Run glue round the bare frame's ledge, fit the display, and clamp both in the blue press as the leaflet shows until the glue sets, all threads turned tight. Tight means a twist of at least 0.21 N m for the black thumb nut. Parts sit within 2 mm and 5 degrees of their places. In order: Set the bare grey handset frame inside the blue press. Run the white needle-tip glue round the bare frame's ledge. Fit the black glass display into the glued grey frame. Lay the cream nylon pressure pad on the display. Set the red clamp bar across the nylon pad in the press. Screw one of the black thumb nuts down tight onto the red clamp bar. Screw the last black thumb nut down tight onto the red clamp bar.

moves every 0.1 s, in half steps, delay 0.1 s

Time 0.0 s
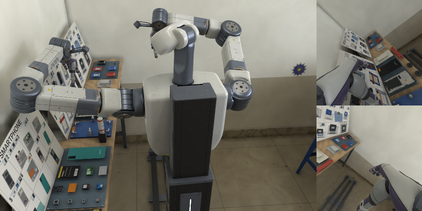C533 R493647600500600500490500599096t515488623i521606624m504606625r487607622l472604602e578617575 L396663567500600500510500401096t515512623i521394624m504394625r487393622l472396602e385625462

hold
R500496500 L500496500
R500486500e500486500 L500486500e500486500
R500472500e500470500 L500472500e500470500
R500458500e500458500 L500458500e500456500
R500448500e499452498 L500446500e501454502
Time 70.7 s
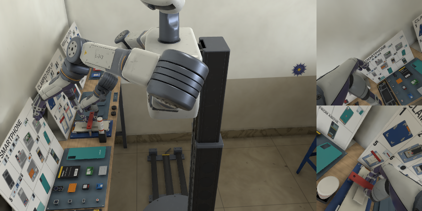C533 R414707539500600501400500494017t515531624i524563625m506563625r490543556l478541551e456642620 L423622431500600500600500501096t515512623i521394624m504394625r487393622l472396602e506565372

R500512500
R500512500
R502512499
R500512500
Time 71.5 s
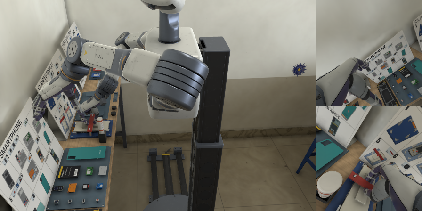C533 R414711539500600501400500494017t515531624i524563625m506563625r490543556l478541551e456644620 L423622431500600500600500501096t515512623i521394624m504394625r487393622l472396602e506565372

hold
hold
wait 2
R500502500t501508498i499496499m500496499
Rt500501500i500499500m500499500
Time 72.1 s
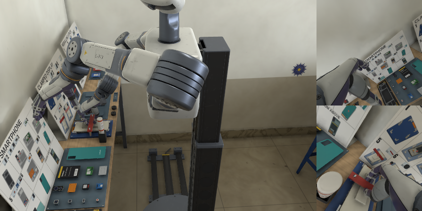C533 R414711539500600501400500494017t515531624i524563625m506563625r490543556l478541551e456644620 L423622431500600500600500501096t515512623i521394624m504394625r487393622l472396602e506565372

Rt500498500i500502500m500502500
R501498502t500496500i500504500m500504500
R501490502t500491500i500509500m500509500r500499502l500499501
R501478502500498500500t500491500i500509500m500508500r500498504l500499504
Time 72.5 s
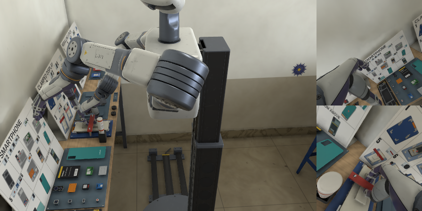C533 R414710539500600501400500494023t515528624i524566625m506566625r490543556l478541551e456643620 L423623431500600500600500501096t515512623i521394624m504394625r487393622l472396602e506565372

R502466501501488502500t500494500i500506500r500499503l500499503
R506458507500478500500i500502500r500499506l501499505
R512464519500468500500r500499505l501500503
R519474530499464498500r500500504l500500503
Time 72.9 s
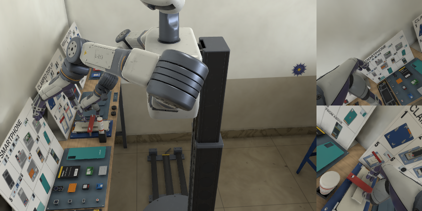C533 R415705539499600502401500487037t515521624i524573625m506573625r490541560l478540554e458640623 L423623431500600500600500501096t515512623i521394624m504394625r487393622l472396602e506565372

R528490538499462498500r500500502l500500502
R530498539498462501500r500500502
R531506541498462501500l501500501
R529506541499460498500l501500501
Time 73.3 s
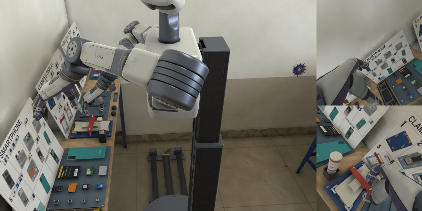C533 R420702547499600501409500459038t515520624i524573625m506573625r490541565l478540558e473630633 L423622431500600500600500501096t515512623i521394624m504394625r487393622l472396602e506565372

R529504541499460498500
R529504541500462500500
R529506541498462501500l500499501
R530506543499462498500
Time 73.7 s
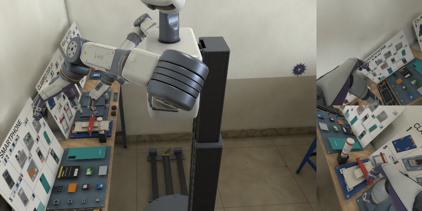C533 R426703554500600501421500439038t515520624i524573625m506573625r490541566l479540559e482624636 L423622431500600500600500501096t515512623i521394624m504394625r487393622l472396602e506565372

R529504541499462498500
R529506541500462500500
R528510540500460500500
R526514538500460500500
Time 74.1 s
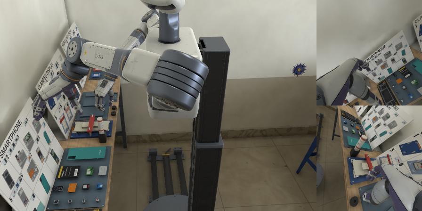C533 R432704563500600501442500419038t515520624i524573625m506573625r490541566l479539560e494619639 L423622431500600500600500501096t515512623i521394624m504394625r487393622l472396602e506565372

R524524532499460498500
R520534525499462498500
R513540515500470500500
R507538508500480500500
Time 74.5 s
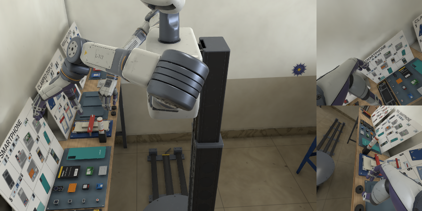C533 R436708569500600500462500408038t515520624i524573625m506573625r490541566l479539560e495618639 L423622431500600500600500501096t515512623i521394624m504394625r487393622l472396602e506565372

R503526503500490500500
hold
hold
hold
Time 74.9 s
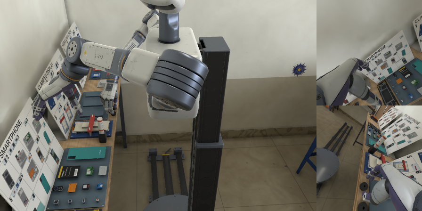C533 R437713570500600500471500404038t515520624i524573625m506573625r490541566l479539560e493620638 L423622431500600500600500501096t515512623i521394624m504394625r487393622l472396602e506565372

R500512500
R500524500
R500530500
R500524500
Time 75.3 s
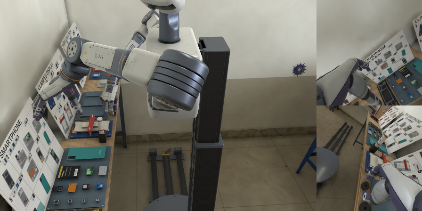C533 R437716570500600500470500404038t515520624i524573625m506573625r490541566l479539560e491621638 L423622431500600500600500501096t515512623i521394624m504394625r487393622l472396602e506565372

R500514500
hold
hold
hold
Rt500511500i500489500m500488500
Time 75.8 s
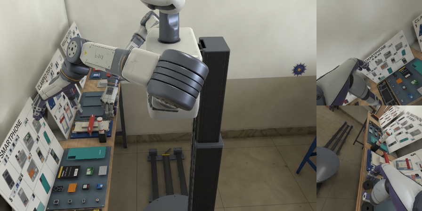C533 R437719570500600500470500404038t515520624i524573625m506573625r490541566l479539560e490622638 L423622431500600500600500501096t515512623i521394624m504394625r487393622l472396602e506565372

hold
Rt500511500i500489500m500489500
Rt500498500i500497500m500499499
Rt501504498i499498499m500497498
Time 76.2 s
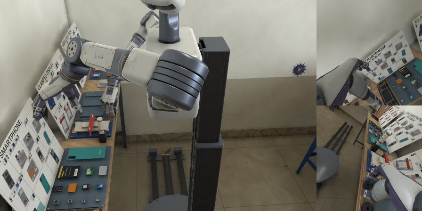C533 R437719570500600500470500404022t515527625i524564626m506564626r490541566l479539560e490622638 L423622431500600500600500501096t515512623i521394624m504394625r487393622l472396602e506565372

Rt501511497i499496498m500495497r500500497l501501498
Rt502516496i499495498m500494498
Rr500500497l501500497
R500492500t501514496i499493498m500493497r500500497l500500497
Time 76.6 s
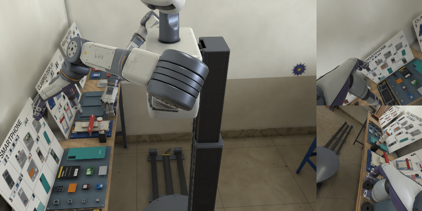C533 R437719570500600500470500404021t515528624i524564625m506564625r490541564l479540558e490622638 L423622431500600500600500501096t515512623i521394624m504394625r487393622l472396602e506565372

R500476500
R499450496r500500497l500500498
R494426487500502500500m499493498r500500497l501501498
R483420465500504500500
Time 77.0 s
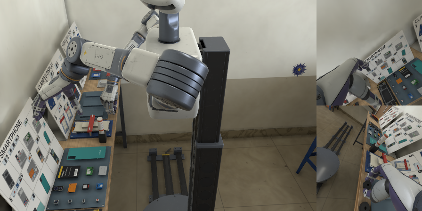C533 R437712569500600500470500404020t515529624i524564625m507563625r490540560l479539555e494619638 L423622431500600500600500501096t515512623i521394624m504394625r487393622l472396602e506565372

R468436434500506500500r500501497l500501498
R454460409e421518488
R447480397500504500500e393522477
R444490396500506500500r499501499l500501498e383524466
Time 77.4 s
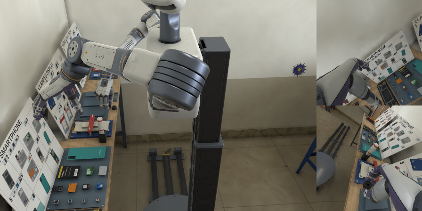C533 R432702559500600500468500405020t515529624i524564625m506563625r490541557l479541553e487621638 L424622431500600500600500501096t515512623i521394624m504394625r487393622l472396602e506565372

R447494393e383526457
R450494394498506501500e389526449
R452498402498506501500r500501499
R462508420498506501500
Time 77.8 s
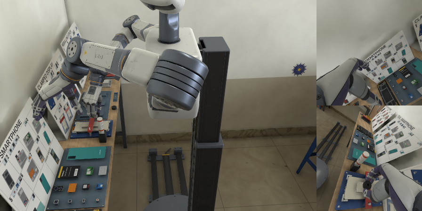C533 R420700535500600500464500407020t515529624i524564625m506563625r490542556l478542551e459627627 L423622431500600500600500501096t515512623i521394624m504394625r487393622l472396602e506565372

R474524447
R486526475
Rt500513496r500501500
hold
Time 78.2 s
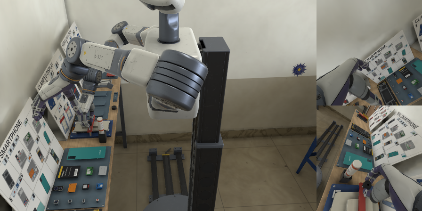C533 R415703526500600500462500407020t515529624i524564625m506563625r490543556l478542551e452631622 L423623431500600500600500501096t515512623i521394624m504394625r487393622l472396602e506565372

hold
hold
hold
R500506500499500498500
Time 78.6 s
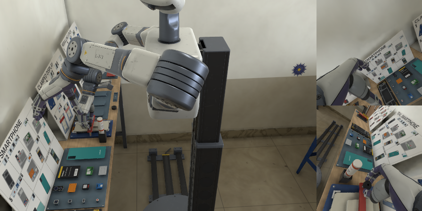C533 R415704526500600500462500407020t515529624i524564625m506564626r490543556l478542551e452631621 L423622431500600500600500501096t515512623i521394624m504394625r487393622l472396602e506565372

R500510500
R500512500
R500512500
R500512500
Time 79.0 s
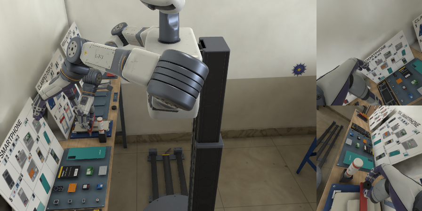C533 R415705526501600499462500407020t515529624i524564625m506564626r490543556l478542551e452631621 L423622431500600500600500501096t515512623i521394624m504394625r487393622l472396602e506565372

R500510500
hold
hold
R500502500t500511498i499494499m500494498
Rt500505499i500498499m500497499
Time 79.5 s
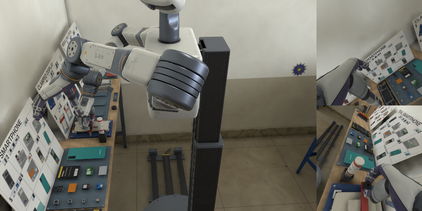C533 R415707526501600499462500407020t515528624i524564625m506563625r490543556l478542551e452632621 L423622431500600500600500501096t515512623i521394624m504394625r487393622l472396602e506565372

Rt500499500i500501500m500501500
R499500498t500498500i500503500m500503500
R495502489t500496500i500505500m500505500
R493502475501500502500t500490500i500510500m500512500r500498503l500499503
R497502468t500490500m500510500r500499503
R504500465t501493500r500498507l501498506
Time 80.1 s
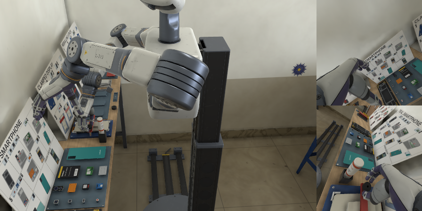C533 R414707524500600500462500407034t514520624i524569625m506569626r490543556l478541551e450633619 L423622432500600500600500501096t515512623i521394624m504394625r487393622l472396602e506565372

R506500463500500500500t502499500r500500504l500499503
R501500462t503505500r500499503
R482500461t503511500r500500502l500500502
R462500470t501515500m500499500
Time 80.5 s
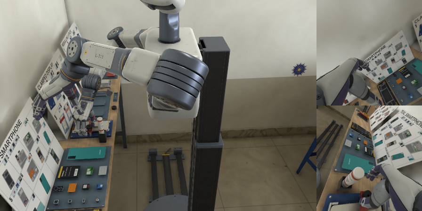C533 R415707518500600500462500407057t516503624i524575625m506576625r490541562l478540556e446636615 L423622432500600500600500501096t515512623i521394624m504394625r487393622l472396602e506565372

R445500498t496518499r500500502e481488485
R444500529t492516499r500500502l500500502e497476505
R479502550t490507499
R521500548t496501500r500499501l501500501
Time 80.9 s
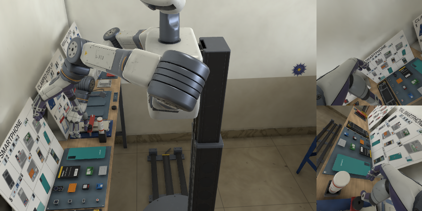C533 R407707516500600500462500408039t518521623i524575625m506575625r490541565l478540558e443634612 L423623431500600500600500502096t515512623i521394624m504394625r487393622l472396602e506565372

R541498525t499496501r500499501l501500501
R540500501
R532502482t504493501
R526502476t508497501
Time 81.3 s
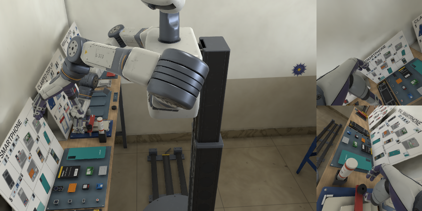C533 R411707523499600500462500407041t508519624i524575625m506575625r490540566l479539560e448633618 L423622432500600500600500501096t515512623i521394624m504394625r487393622l472396602e506565372

R518500468t511503501
R510500462t513508501
R488500458t512514501
R463500465t507519500
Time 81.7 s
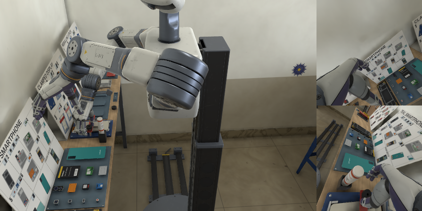C533 R415707518500600500462500407056t515504624i524575625m506575625r490540566l479539560e446635616 L423622432500600500600500501096t515512623i521394624m504394625r487393622l472396602e506565372

R444500494t500519499
R448500528t497512499
R485500546t494500500e518478524
R522498546t494495500
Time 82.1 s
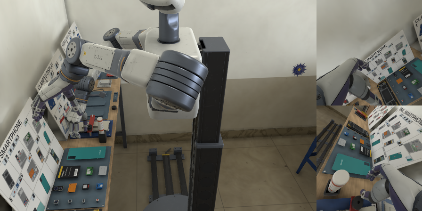C533 R407707516500600500462500407036t522524624i524575625m506575625r490540566l479539560e443635613 L423623431500600500600500502096t515512623i521394624m504394625r487393622l472396602e506565372

R540498524t494493500
R542502502t498491500
R535502485t503492501
R529500477t508495501
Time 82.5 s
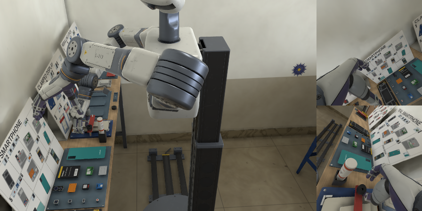C533 R411707522499600500462500407040t508520623i524575625m506575625r490540566l479539560e448633618 L423622432500600500600500501096t515512623i521394624m504394625r487393622l472396602e506565372

R518500468t510501501
R507500460t511507501
R486500458t510513500
R461500466t505518500
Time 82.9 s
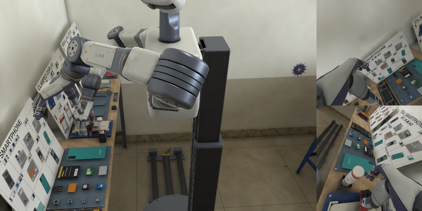C533 R415707517500600500462500407056t518504625i524575625m506575625r490540566l479539560e445636614 L424622432500600500600500501096t515512623i521394624m504394625r487393622l472396602e506565372

R446498495t499519499
R447498526t493514499
R485500546t494505499
R522500546t495498500
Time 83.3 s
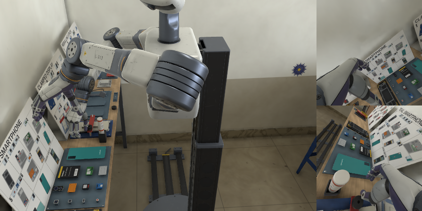C533 R406707518500600500462500407036t520524624i524575625m506575625r490540566l479539560e444634614 L423623431500600500600500502096t515512623i521394624m504394625r487393622l472396602e506565372

R542500523t496494501
R542500500t499491501
R535502483t504491501e499504498
R527502479t509494501
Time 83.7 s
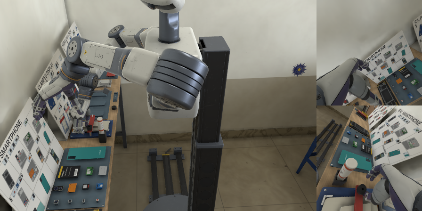C533 R411707522499600500462500407039t507521624i524575625m506575625r490540566l479539560e448634618 L423622432500600500600500501096t515512623i521394624m504394625r487393622l472396602e506565372

R518500482t512501501
Rt512507501
Rt509510500
Rt506511500
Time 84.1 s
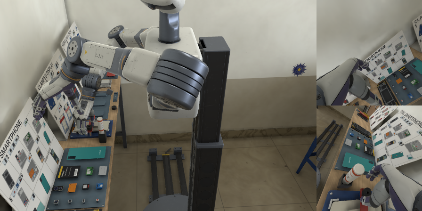C533 R415707520500600500462500407050t517510625i524575625m506575625r490540566l479539560e448634617 L423622432500600500600500501096t515512623i521394624m504394625r487393622l472396602e506565372

Rt503512500
Rt500512499
R498500492t498512499
R497500482t496511499
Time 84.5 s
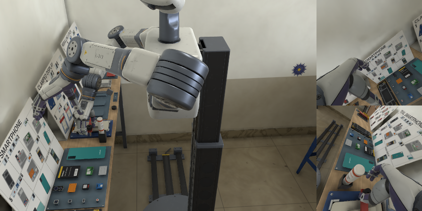C533 R415707520500600500462500407045t522515625i524575625m506575625r490540566l479539560e448634617 L423622432500600500600500501096t515512623i521394624m504394625r487393622l472396602e506565372

R493502471t495510499
R479502464t493510499
R462502470t493506499
R449498496t492503499
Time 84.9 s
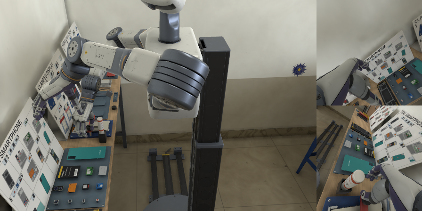C533 R414708516500600500462500407038t521522624i524575625m506575625r490540566l479539560e445636614 L423622431500600500600500501096t515512623i521394624m504394625r487393622l472396602e506565372

R453498524t498496500
R482498545t500493501
R519500544
R539502526
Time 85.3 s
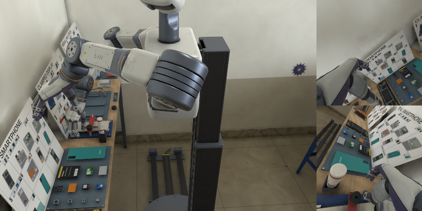C533 R406707519500600500462500407037t514523624i524575625m506575625r490540566l479539560e444634614 L423623431500600500600500501096t515512623i521394624m504394625r487393622l472396602e506565372

R538502503t501498500
R533502486t504497500
R529500477t508499500
R519500467t510503500
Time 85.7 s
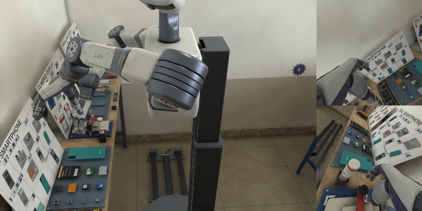C533 R413708522499600500462500407047t507512624i524575625m506575625r490540566l479539560e448635617 L423623432500600500600500501096t515512623i521394624m504394625r487393622l472396602e506565372

R509500460t512509500e477508478
R488498458t510514500
R461498466t505517499
R446500493t499516499
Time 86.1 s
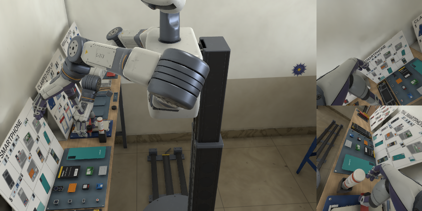C533 R415708516500600500462500407050t521510624i524575625m506575625r490540566l479539560e445636614 L424622432500600500600500501096t515512623i521394624m504394625r487393622l472396602e506565372

R447500524t495508500
R482500545t495499501
R520498546t495495501
R541500527t496494500
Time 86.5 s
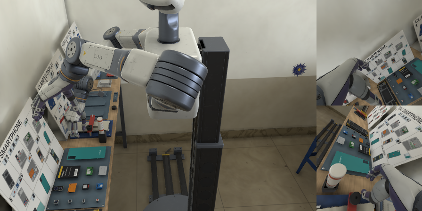C533 R406708519500600500462500407036t519524624i524575625m506575625r490540566l479539560e444634614 L423623431500600500600500502096t515512623i521394624m504394625r487393622l472396602e506565372

R543502504
R535502485t503494500
R529500477t507497501
R518500468t510502501
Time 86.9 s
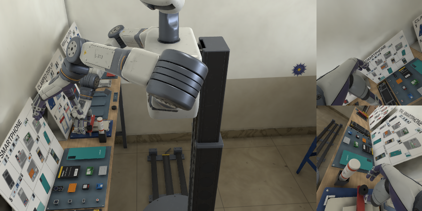C533 R413708522499600500462500407048t507512624i524575625m506575625r490540566l479539560e448634617 L423623432500600500600500501096t515512623i521394624m504394625r487393622l472396602e506565372

R509500460t511508501
R486500458t509513500
R463500465t505517500e468500468
R446498493t499517499
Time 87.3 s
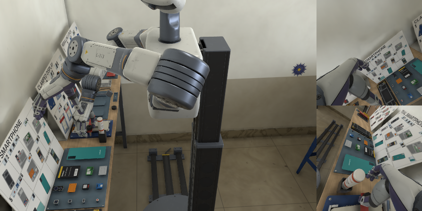C533 R415708516500600500462500407052t521507625i524575625m506575625r490540566l479539560e445636614 L424622432500600500600500501096t515512623i521394624m504394625r487393622l472396602e506565372

R447498524t496511499
R482500545t495502500
R520500546t495497500
R539500526t495495500
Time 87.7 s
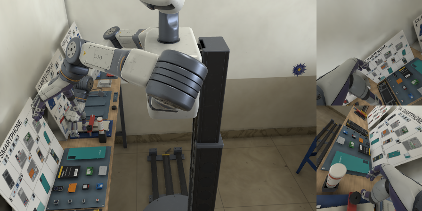C533 R406708519500600500462500407036t520524624i524575625m506575625r490540566l479539560e444633614 L423623431500600500600500501096t515512623i521394624m504394625r487393622l472396602e506565372

R542500502t498492501
R537502485t502492501
R529502477t508495501
R520500469t511501501
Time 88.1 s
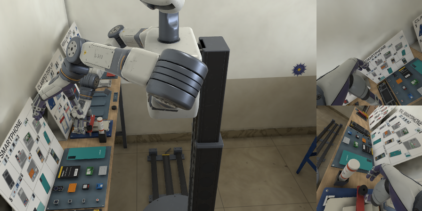C533 R413708522500600500462500407047t506513624i524575625m506575625r490540566l479539560e448634617 L423623432500600500600500501096t515512623i521394624m504394625r487393622l472396602e506565372

R510500462t512506501
R488500458t511512500
R464498463t507517500
R449498488t502522499e475488480
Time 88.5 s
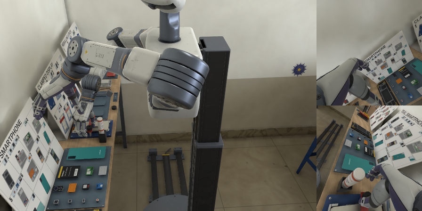C533 R414708516501600501462501407059t521501624i524575625m506575625r490540566l479539560e444636613 L423622432500600500600500501096t515512623i521394624m504394625r487393622l472396602e506565372

R444496515t498527499
R468498539t492526498
R497498547t485519499
R514498533t478513500
